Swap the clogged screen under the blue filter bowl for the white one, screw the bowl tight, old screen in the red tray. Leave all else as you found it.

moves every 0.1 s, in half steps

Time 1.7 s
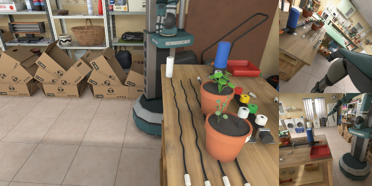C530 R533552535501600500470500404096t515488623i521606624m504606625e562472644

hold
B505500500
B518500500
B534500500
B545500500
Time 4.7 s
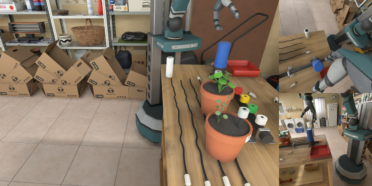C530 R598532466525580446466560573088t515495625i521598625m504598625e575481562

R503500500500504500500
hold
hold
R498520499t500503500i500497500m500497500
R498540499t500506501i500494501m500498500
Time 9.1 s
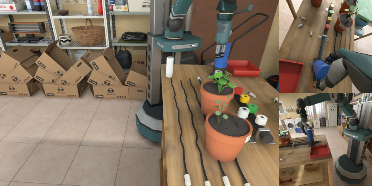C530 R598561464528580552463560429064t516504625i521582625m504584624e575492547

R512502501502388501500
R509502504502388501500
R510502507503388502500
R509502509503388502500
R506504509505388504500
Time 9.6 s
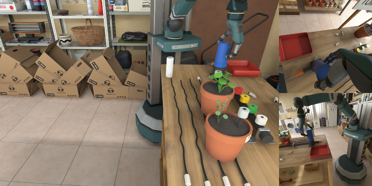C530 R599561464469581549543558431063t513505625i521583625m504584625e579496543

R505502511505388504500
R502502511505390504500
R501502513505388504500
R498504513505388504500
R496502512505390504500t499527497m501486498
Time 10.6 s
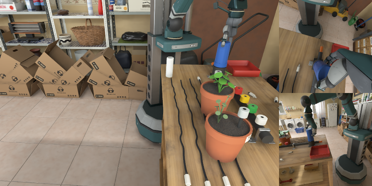C530 R599561466470580448539560570064t513504625i521582625m504584624e580487554

R486502502500392500500
R490502500498412499500
R493502500498436499500t502528498i500482498m501487499
R497502500496466499500
hold
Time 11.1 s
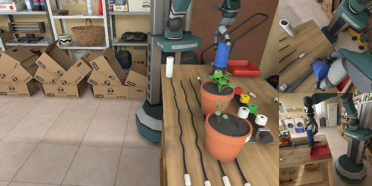C530 R598561466505581441492559580064t514503624i522581625m505583625e578484558

hold
Rt500522499i499488498m500491499
R501502498496500499500t500508500i500496500m500497500
Rt500499500i500501500m500501500
Rt500497500i500503500m500503500
Rt499495500i500505500m500506500
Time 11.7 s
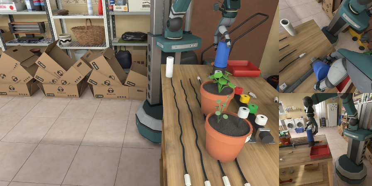C530 R598561466506581441492559580068t514501624i522583625m505584625e578484558

Rt500495500i499512500m500510500
R500500500i499512499m500508500
Rt501502500i499506499m500504500
R500500500500508500500t501504500
R506500499500548500500i500498500
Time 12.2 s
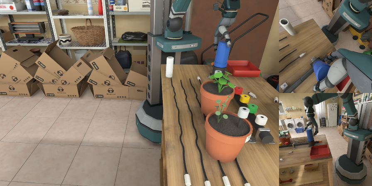C530 R598561466504580440494560580080t514499624i521594625m504593625e578484559

R510502497500590500500i500499501
R512502497500608500500
R512500494500612500500
R509500491500614500500
R507502490500614500500
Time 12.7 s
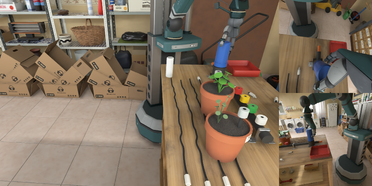C530 R599561466453580462562560550078t515500624i521593626m504593625e581489552

R504500491500612500500
R501500488500612500500
R499500487500612500500
R497502488498612499500
R495500489498612499500
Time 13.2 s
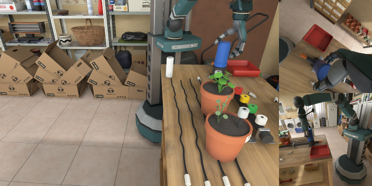C530 R599561465444580522574560471078t515500624i521593626m504593625e581496544

R493498490500612500500
R491500491500614500500
R489502495500612500500
R487500498500612500500
R488498499498612499500
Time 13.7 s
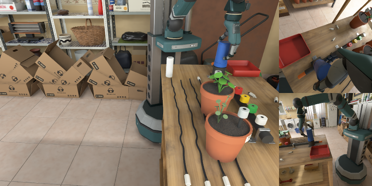C530 R599561465486580559519561423078t515500624i521593626m504593625e578497542

R487500501498612499500
R489500505500612500500
R490500507500612500500
R491500509500612500500
R493498510500614500500
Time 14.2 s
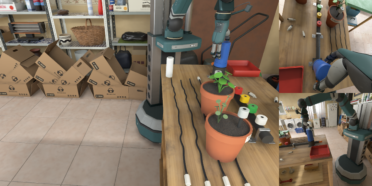C530 R598561465544580541442560446078t515500624i521593626m504593625e574489550

R495500511500612500500
R499500512500612500500
R501500513500614500500t500501500
R502500511500614500500
R505500511500612500500
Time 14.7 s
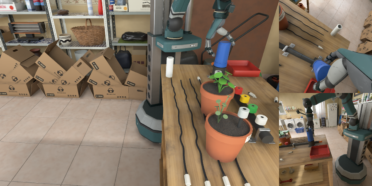C530 R598561466555580475427560533078t515500624i521593626m504593625e574483558

R509500509500612500500
R510500507502604501500
R505500504502566501500t501501500
R500500500500524500500
Rt501501501
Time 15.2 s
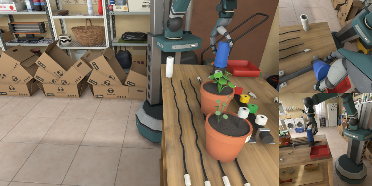C530 R598561466525580445467560572078t514500624i521593626m504593625e576483559

hold
Rt501502500i500496499m500495500
Rt500499500i500496500
Ri500496500m500495500
Ri500494500m500495500
Ri500495500m500495500
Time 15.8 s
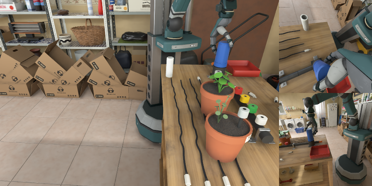C530 R598561466525580445466560572073t515499624i521587625m505586625e576483559

Ri500496500m500495500
Ri500501500m500499500
Rt501507501i500496500m500499500
R500500500500496500500i500495500
R498500499500476500500m500498500
R495500496500452500500t500506501i500495500m500497500
R492500494500422500500t498508500i500494500m500497500
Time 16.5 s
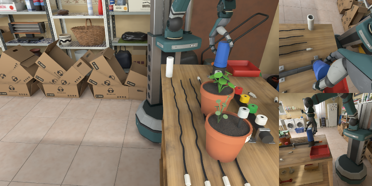C530 R598561466535580451454560565069t516501625i521585625m504584625e575483559

R491500491500400500500t498509500m500497500
R495500489500390500500t498510500i500493500m500496499
R497500488500388500500t498511500i500492499m500495499
R498500489498386499500t497512500i500490499m500494499
R503500490498386499500t497513500m500493499
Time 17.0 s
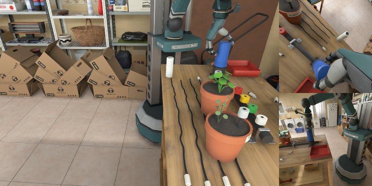C530 R597561465560580504420560496067t516502625i522584625m504584625e574486554

R505500489498386499500t497514500i499490500
R509500491498386499500t497515500i499489499
R509500494498388499500t497516500i499488499m500492499
R511500495500388500500t497517500i499487499
R513500499500388500500
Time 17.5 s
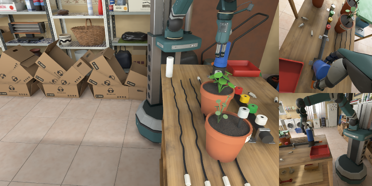C530 R598561464527580554465560428066t517503625i521584625m504584625e575493546

R513500502500386500500
R511500505502386501500
R511502508502386501500t496516500m501491499
R510502510502388501500
R509500511503388502500
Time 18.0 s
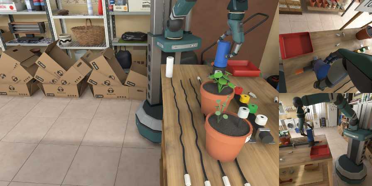C530 R599560464466581548546559433065t515504625i521584625m504585625e580497543

R505502514503386502500
R502502514503388502500
R499500514503388502500
R497502515503388502500
R495502514503386502500
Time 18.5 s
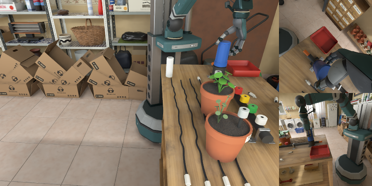C530 R600560465440580493580560506066t514504625i521584625m504585625e582492548

R493500513503386502500
R490500510502388501500
R489502509502388501500
R486500505502386501500
R486500502502390501500
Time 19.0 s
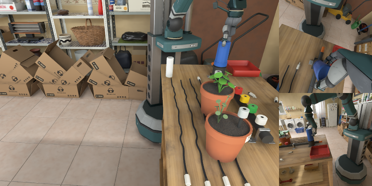C530 R599560466470580448540560569066t513503625i521584625m504585625e579486556

R489500502500412500500
R493500500498436499500
R497500500498464499500t501517500
hold
hold
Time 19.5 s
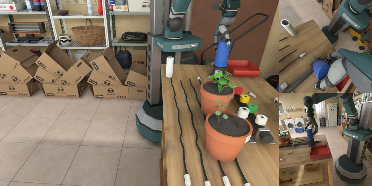C530 R598560466506581441492559580066t514503625i521583625m504584625e577484558

Rt500513500i499491499m501494499
Rt500504500i500497500m500498500
Rt500499500i500501500m500501500
R500500500t500497500i500503500m500504500
Rt500497500i500504500m500505500
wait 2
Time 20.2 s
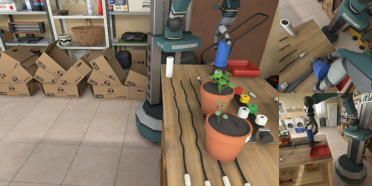C530 R598560466506580440492560580075t514499624i522587625m504589625e577484559

Rt500501500i500506500m500505500
R500500500500508500500t501503500m500504500
R506500499500548500500
R511502498500590500500
R512502497500608500500t501501500
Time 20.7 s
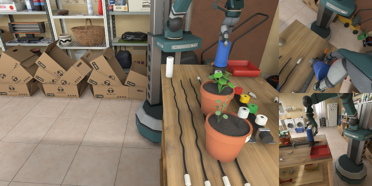C530 R599560466485580442520560577077t514501624i522593625m504592625e579485557

R509502494500612500500
R509500491500614500500
R508500489500612500500
R505500489500612500500
R501500488500612500500
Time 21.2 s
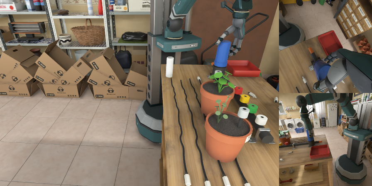C530 R599560465440580491579560512077t515501624i522593625m504593625e582492548

R498500489498612499500
R497502488498612499500
R495500489500612500500
R493500490500612500500
R490500493500612500500
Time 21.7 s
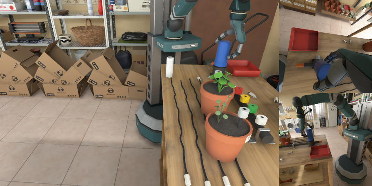C530 R599560465458580544555560443077t515501624i522593625m504593625e580498542

R489500495500612500500
R488500496498612499500
R488500499498614499500
R488498503500614500500
R488498503500612500500
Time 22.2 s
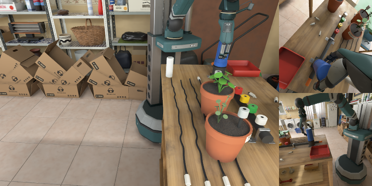C530 R598560465523580556469560427077t515501624i522593625m504593625e576494545

R489500505500612500500
R491500509500612500500
R495500511500612500500
R496500512500612500500
R499500512500612500500t501500500
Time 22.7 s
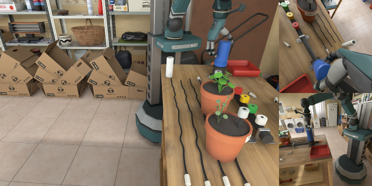C530 R598560465560580507421560491077t515501624i522593625m504593625e573486553

R499500512500614500500
R502500511500612500500
R505500511500612500500
R509500509500612500500
R508500506502604501500t500501500
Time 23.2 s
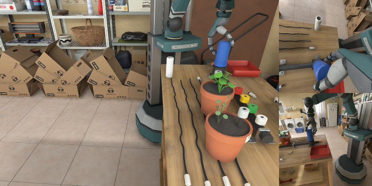C530 R598560466536580451453561564078t515500624i522593625m504593625e575483560

R505500504502566501500
R502500501500524500500
R499500502500504500500
hold
Rt500502500i500494500m500495500
Rt500501500
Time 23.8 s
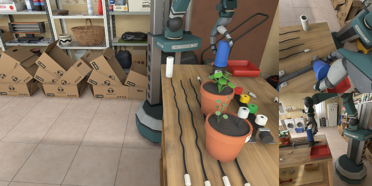C530 R598560466525580445467560573077t515500624i522592625m504592625e576483560

Rm500495500
Ri500495500m500495500
Ri500495500m500495500
Ri500495500m500495500
Ri499500500m500495500
Rt500507501i499498500m500499500
Rt501514501i499493500m500497499
